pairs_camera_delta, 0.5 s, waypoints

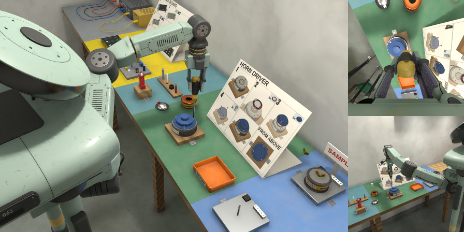R 86 -120 1274, 0 79 62, 98 -12 16, 31. Base. Camera 924, 0 -79 -62

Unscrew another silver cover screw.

position x=+0 y=-2 z=-1 rotation rx=+0.2 ry=-43.6 rz=-34.4 grip=-31 | base forward=+0 left=+0 turn_left=+0.0
